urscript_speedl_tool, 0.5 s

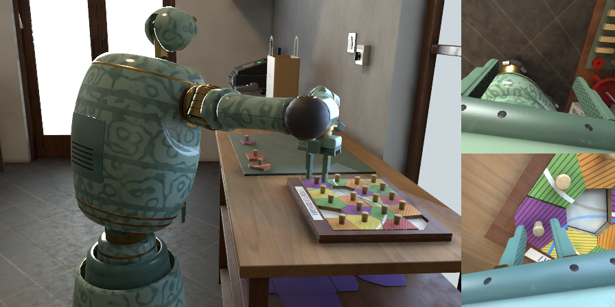R 251 397 1153, 0 100 0, 81 0 -59, 36. L -242 752 1620, 0 100 -1, 100 0 -8, 110. Base. Camera 1243, 0 28 96, 100 -2 0

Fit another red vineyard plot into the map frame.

speedl(in_tool([0.064, -0.079, -0.068, 0.00, 0.00, 0.08]), a=5) # right
rq_move(172) # right
speedl(in_tool([0.000, 0.000, 0.000, 0.00, 0.00, 0.00]), a=5) # left
rq_move(0) # left
set_base([0.000, 0.000, 0.000])
